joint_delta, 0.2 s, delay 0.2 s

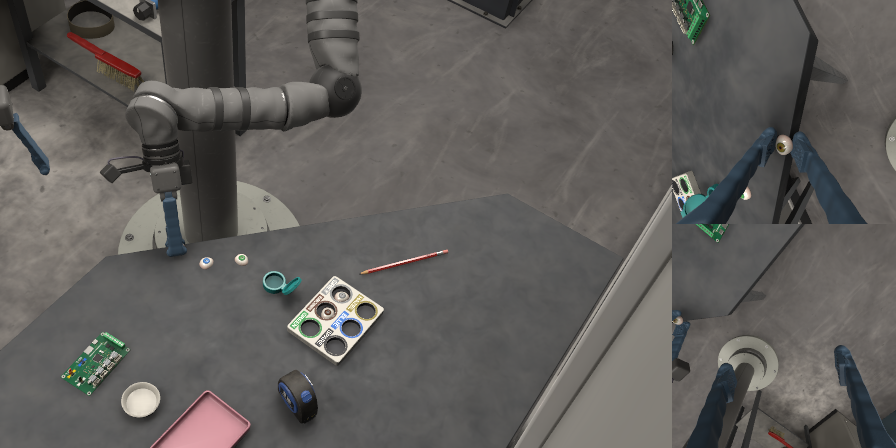R joints 90 57 -85 105 130 -116 76, 510 -307 995, 0 0 -100, 19 -98 0, 124. L joints 47 7 -73 96 60 -123 33, 529 -43 806, 49 7 -87, -86 -13 -50, 20. Camera 1432 63 2048, -60 12 -79, 10 99 7

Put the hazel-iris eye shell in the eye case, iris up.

L510495533488564478489500
